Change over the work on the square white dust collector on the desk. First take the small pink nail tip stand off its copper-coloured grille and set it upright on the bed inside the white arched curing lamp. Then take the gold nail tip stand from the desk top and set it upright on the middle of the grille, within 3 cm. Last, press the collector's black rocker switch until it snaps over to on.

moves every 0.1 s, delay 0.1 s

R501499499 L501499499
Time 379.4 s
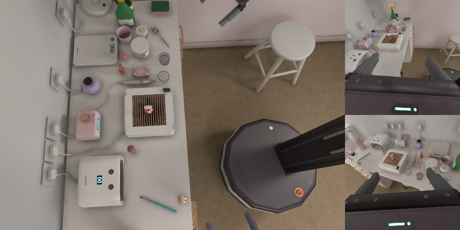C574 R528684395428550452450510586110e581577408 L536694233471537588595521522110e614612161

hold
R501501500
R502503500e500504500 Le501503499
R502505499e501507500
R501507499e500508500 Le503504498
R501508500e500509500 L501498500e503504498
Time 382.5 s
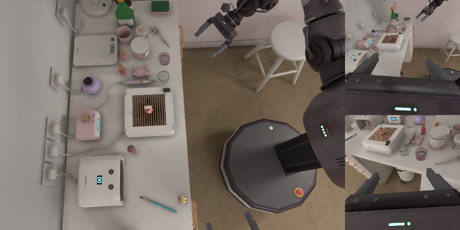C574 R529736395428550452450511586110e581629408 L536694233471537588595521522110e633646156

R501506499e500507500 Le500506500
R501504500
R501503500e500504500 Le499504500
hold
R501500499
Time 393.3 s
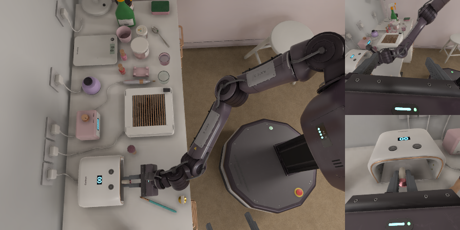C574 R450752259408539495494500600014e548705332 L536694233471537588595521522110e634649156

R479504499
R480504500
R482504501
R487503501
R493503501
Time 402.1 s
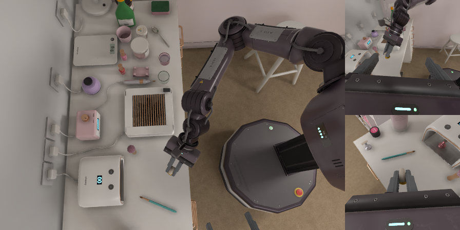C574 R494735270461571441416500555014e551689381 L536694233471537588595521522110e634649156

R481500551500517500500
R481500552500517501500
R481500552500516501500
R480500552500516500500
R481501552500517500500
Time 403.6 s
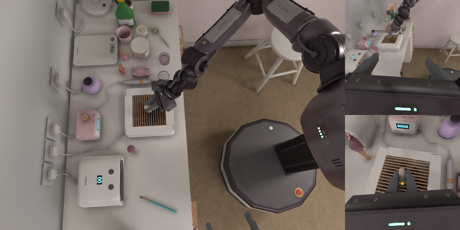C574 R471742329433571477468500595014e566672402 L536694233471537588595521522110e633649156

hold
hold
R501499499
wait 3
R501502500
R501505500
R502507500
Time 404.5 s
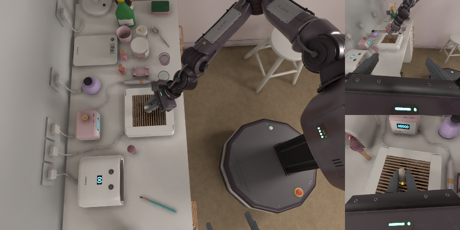C574 R471742329433571477468500595014e566672402 L536694233471537588595521522110e633649156

R501506500500500500535
R501503500
hold
hold
hold
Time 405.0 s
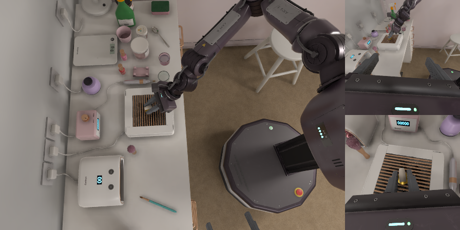C574 R471745329433571477468500595027e566673401 L536694233471537588595521522110e633649156

hold
hold
hold
R503494501
R507487502
R511478504
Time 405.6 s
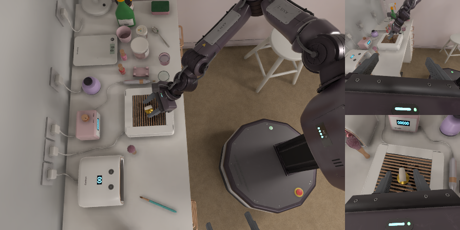C574 R472744329433571477468500595049e566673402 L536694233471537588595521522110e633649156

R515472507500501500460
R520475516500502500460
R522482526500504500460
R522493536500505500500
R521504540500506500500
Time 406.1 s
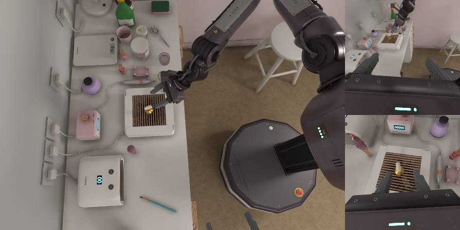C574 R481732336432571480471500596049e572656408 L536694233471537588595521522110e633649156

R516514532500505501500
R510521520500503500500
R505521509500501500464
R502515502
R501507500
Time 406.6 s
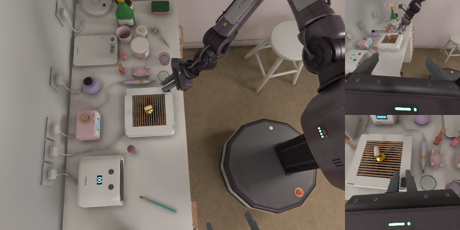C574 R488740350431571484478500597009e576645409 L536694233471537588595521522110e633649156

R501502500
hold
hold
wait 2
R501502500
R501505500
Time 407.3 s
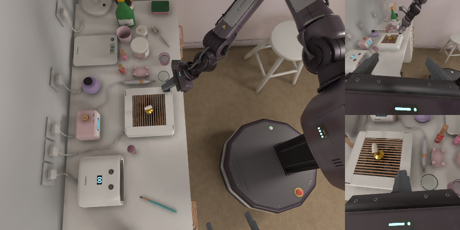C574 R487742351431571484478500597000e576647409 L536694233471537588595521522110e633649156

R501507500
R501507500
R501507500
R501506500
hold
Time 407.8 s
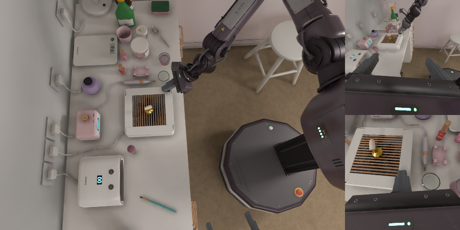C574 R487746351431571484478500597000e575650409 L536694233471537588595521522110e633649156

hold
R502504500
hold
hold
R502501500
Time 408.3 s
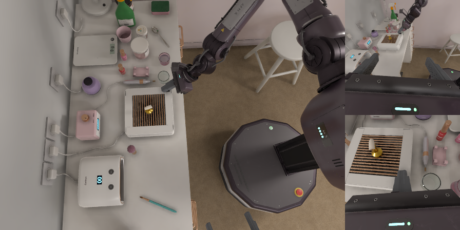C574 R487746350430570484478500597000e575651409 L536694233471537588595521522110e633649156

R502497500
R503491501500500499540
R505479501500500500540
R510470502500500500540
R518465504500500500540
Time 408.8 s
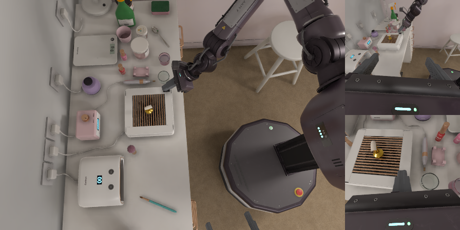C574 R488742351431571484478500597000e576646409 L536694233471537588595521522110e633649156

R525464505500500500540
R526468505500500500540
R522474505500500500540
R515482503500500500540
R510489502500500500540
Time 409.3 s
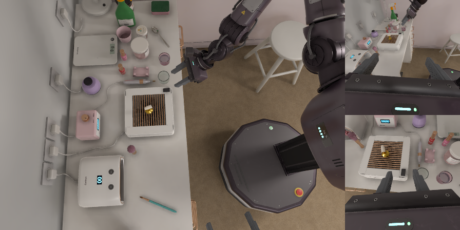C574 R500725353431571484478500598053e585623406 L536694233471537588595521522110e633649156

R505495501500500500532
hold
hold
hold
hold
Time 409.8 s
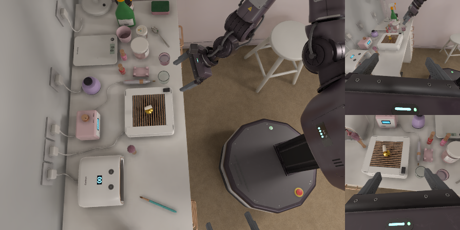C574 R502722354431571485478500598100e587619405 L536694233471537588595521522110e633649156

hold
R501499501
hold
hold
hold
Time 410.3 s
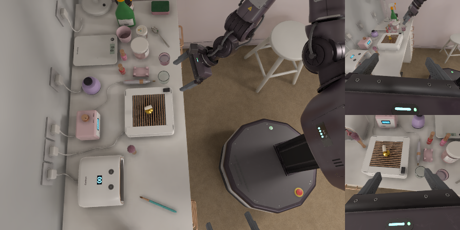C574 R502722354431571485478500598100e587618405 L536694233471537588595521522110e633649156

hold
hold
hold
hold
hold
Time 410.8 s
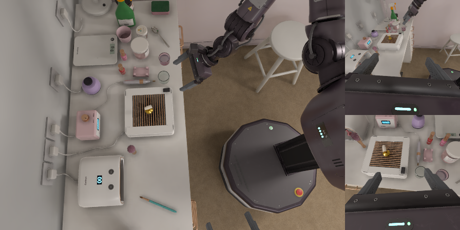C574 R502722354431571485478500598100e587618405 L536694233471537588595521522110e633649156

hold
hold
hold
hold
hold
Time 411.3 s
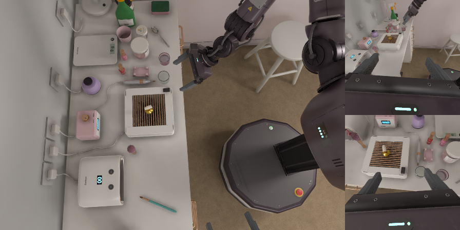C574 R502722354431571485478500598100e587618405 L536694233471537588595521522110e633649156

hold
hold
hold
hold
hold
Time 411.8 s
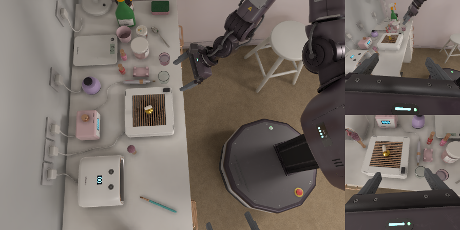C574 R502722354431571485478500598100e587618405 L536694233471537588595521522110e633649156

hold
hold
hold
hold
hold
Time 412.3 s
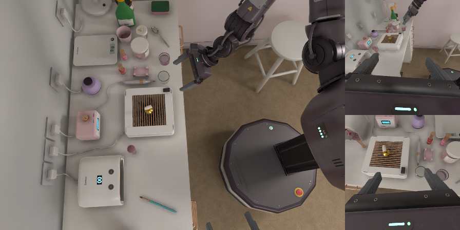C574 R502722354431571485478500598100e587618405 L536694233471537588595521522110e633649156

done
